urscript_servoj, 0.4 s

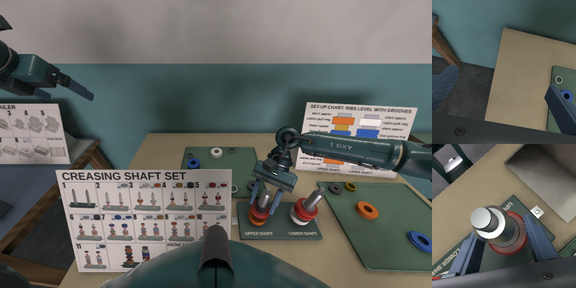R joints 80 49 -94 109 -64 81 -94, 321 -137 940, -50 30 -81, 51 86 0, 48. L joints 128 77 -104 105 -93 77 28, 502 409 1197, 61 0 -79, 0 -100 0, 110. Torso joints 426. Base. Head 0 41. Camera 114 0 1361, 75 0 -66, 0 -100 0
servoj([1.3899, 0.8492, -1.6467, 1.8957, -1.1188, 1.4223, -1.6430]) # right
rq_move(143) # right
servoj([2.2423, 1.3520, -1.8145, 1.8299, -1.6301, 1.3436, 0.4805]) # left
rq_move(0) # left
set_torso([0.426])
set_base([0.000, 0.000, 0.0000])
set_head([-0.0007, 0.7215])

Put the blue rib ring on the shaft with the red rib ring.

servoj([1.4596, 0.8612, -1.6313, 1.9088, -1.0577, 1.4669, -1.6219]) # right
rq_move(142) # right
servoj([2.2409, 1.3540, -1.8157, 1.8322, -1.6316, 1.3412, 0.4811]) # left
set_torso([0.427])
